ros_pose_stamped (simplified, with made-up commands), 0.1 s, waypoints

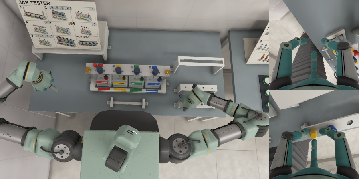R 296 -362 77, -1 -1 -100, -72 -69 1, 35, tips 0 -26 147, 22 13 146, -22 13 147. L 330 392 301, 0 -1 -100, 100 -2 0, 47, tips 0 31 147, 27 -16 147, -27 -16 147. Base. Camera 80 -44 1283, 24 0 -97, 3 -100 0
right_pose: {position: {x: 0.2960, y: -0.3624, z: 0.0769}, orientation: {x: 0.920, y: -0.393, z: -0.002, w: 0.004}}
right_gripper: {position: 0.0350}
right_thumb: {thumb_x: 0.0000, thumb_y: -0.0256, thumb_z: 0.1469}
right_index: {index_x: 0.0221, index_y: 0.0128, index_z: 0.1465}
right_middle: {middle_x: -0.0219, middle_y: 0.0128, middle_z: 0.1468}
left_pose: {position: {x: 0.3297, y: 0.3922, z: 0.3005}, orientation: {x: 0.713, y: 0.701, z: -0.001, w: 0.003}}
left_gripper: {position: 0.0468}
left_thumb: {thumb_x: 0.0000, thumb_y: 0.0313, thumb_z: 0.1468}
left_index: {index_x: 0.0274, index_y: -0.0158, index_z: 0.1468}
left_middle: {middle_x: -0.0270, middle_y: -0.0158, middle_z: 0.1466}
base: {forward: 0.0000, left: 0.0000, turn_left: 0.000}

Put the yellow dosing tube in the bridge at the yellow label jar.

right_pose: {position: {x: 0.2969, y: -0.3609, z: 0.0768}, orientation: {x: 0.919, y: -0.393, z: -0.003, w: 0.001}}
right_gripper: {position: 0.0343}
right_index: {index_x: 0.0224, index_y: 0.0131, index_z: 0.1465}
right_middle: {middle_x: -0.0217, middle_y: 0.0128, middle_z: 0.1469}
left_pose: {position: {x: 0.3295, y: 0.3921, z: 0.3006}, orientation: {x: 0.713, y: 0.701, z: 0.000, w: 0.003}}
left_gripper: {position: 0.0472}
left_thumb: {thumb_x: 0.0000, thumb_y: 0.0307, thumb_z: 0.1459}
left_index: {index_x: 0.0269, index_y: -0.0163, index_z: 0.1469}
left_middle: {middle_x: -0.0263, middle_y: -0.0161, middle_z: 0.1459}
base: {forward: -0.0002, left: 0.0003, turn_left: 0.000}
